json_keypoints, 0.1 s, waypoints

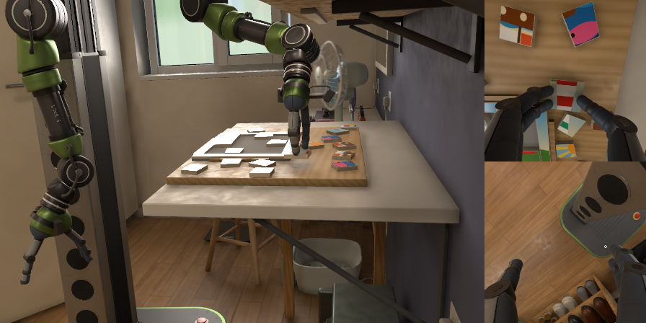R -104 -267 676, -8 11 -99, 67 74 3, 126, tips 0 -75 146, 12 74 147, -12 74 147. L 473 -183 926, 1 2 -100, -24 -97 -2, 34, tips 0 26 145, 12 -25 147, -12 -25 147. Base. Camera 422 -1253 1166, -7 97 -25, 100 6 -5
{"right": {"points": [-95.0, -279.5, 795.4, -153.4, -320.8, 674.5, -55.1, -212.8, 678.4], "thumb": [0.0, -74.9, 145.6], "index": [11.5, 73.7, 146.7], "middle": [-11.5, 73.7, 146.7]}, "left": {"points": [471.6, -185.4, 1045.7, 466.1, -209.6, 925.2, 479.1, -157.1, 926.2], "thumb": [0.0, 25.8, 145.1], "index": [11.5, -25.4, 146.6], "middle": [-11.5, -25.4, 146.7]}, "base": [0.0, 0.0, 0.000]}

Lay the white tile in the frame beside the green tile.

{"right": {"points": [-96.2, -280.0, 795.5, -153.3, -320.7, 673.8, -54.6, -213.1, 679.1], "index": [11.5, 73.6, 146.7], "middle": [-11.5, 73.6, 146.7]}, "left": {"points": [447.1, -161.2, 1051.4, 433.0, -171.3, 931.1, 464.2, -147.8, 931.8], "thumb": [0.0, 12.8, 141.3], "index": [11.5, -15.4, 143.6], "middle": [-11.5, -15.3, 143.7]}, "base": [0.7, 0.6, 0.001]}
